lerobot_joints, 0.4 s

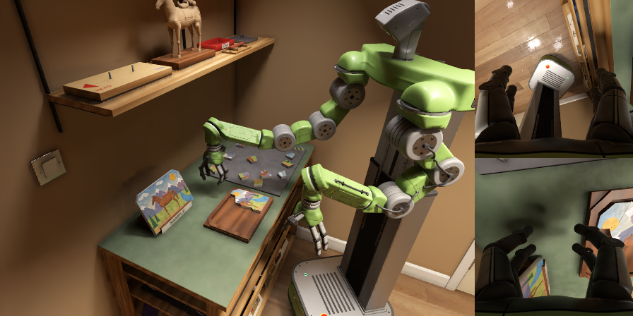R joints 7 29 30 48 135 132 -15, 634 -258 884, 3 4 -100, -77 64 0, 64, tips 18 -40 147, 18 40 147, -18 40 147, -18 -40 147. L joints -4 -48 77 88 109 161 -128, 360 181 907, 0 0 -100, 49 -87 0, 126, tips 18 74 147, 18 -74 147, -18 -74 147, -18 74 147. Torso joints 707. Base. Camera 729 864 1680, -15 -84 -52, -98 17 1
{"right_j1.pos": 7.5, "right_j2.pos": 28.8, "right_j3.pos": 29.7, "right_j4.pos": 47.6, "right_j5.pos": 134.6, "right_j6.pos": 131.6, "right_j7.pos": -15.0, "right_grip.pos": 51, "right_thumb_x.pos": 18.2, "right_thumb_y.pos": -39.8, "right_thumb_z.pos": 146.6, "right_index_x.pos": 18.4, "right_index_y.pos": 40.1, "right_index_z.pos": 146.9, "right_middle_x.pos": -18.4, "right_middle_y.pos": 40.0, "right_middle_z.pos": 146.7, "right_ring_x.pos": -18.4, "right_ring_y.pos": -40.2, "right_ring_z.pos": 146.6, "left_j1.pos": -3.6, "left_j2.pos": -48.1, "left_j3.pos": 77.3, "left_j4.pos": 88.2, "left_j5.pos": 108.6, "left_j6.pos": 160.7, "left_j7.pos": -128.3, "left_grip.pos": 100, "left_thumb_x.pos": 18.4, "left_thumb_y.pos": 74.0, "left_thumb_z.pos": 146.6, "left_index_x.pos": 18.4, "left_index_y.pos": -74.1, "left_index_z.pos": 146.5, "left_middle_x.pos": -18.4, "left_middle_y.pos": -74.1, "left_middle_z.pos": 146.5, "left_ring_x.pos": -18.4, "left_ring_y.pos": 74.1, "left_ring_z.pos": 146.5, "t1.pos": 707.0, "forward.pos": 0.0, "left.pos": 0.0, "turn_left.pos": 0.0}

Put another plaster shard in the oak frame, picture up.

{"right_j1.pos": 7.9, "right_j2.pos": 28.8, "right_j3.pos": 29.6, "right_j4.pos": 47.6, "right_j5.pos": 134.7, "right_j6.pos": 131.5, "right_j7.pos": -15.0, "right_grip.pos": 51, "right_thumb_x.pos": 18.2, "right_thumb_y.pos": -40.1, "right_thumb_z.pos": 146.7, "right_index_x.pos": 18.4, "right_index_y.pos": 40.4, "right_index_z.pos": 146.9, "right_middle_x.pos": -18.4, "right_middle_y.pos": 40.3, "right_middle_z.pos": 146.7, "right_ring_x.pos": -18.4, "right_ring_y.pos": -40.7, "right_ring_z.pos": 146.6, "left_j1.pos": -3.6, "left_j2.pos": -48.2, "left_j3.pos": 77.2, "left_j4.pos": 88.4, "left_j5.pos": 108.6, "left_j6.pos": 160.7, "left_j7.pos": -128.3, "left_grip.pos": 100, "left_thumb_x.pos": 18.4, "left_thumb_y.pos": 74.0, "left_thumb_z.pos": 146.6, "left_index_x.pos": 18.4, "left_index_y.pos": -74.1, "left_index_z.pos": 146.5, "left_middle_x.pos": -18.4, "left_middle_y.pos": -74.1, "left_middle_z.pos": 146.5, "left_ring_x.pos": -18.4, "left_ring_y.pos": 74.1, "left_ring_z.pos": 146.5, "t1.pos": 707.1, "forward.pos": 0.0, "left.pos": 0.0, "turn_left.pos": 0.0}
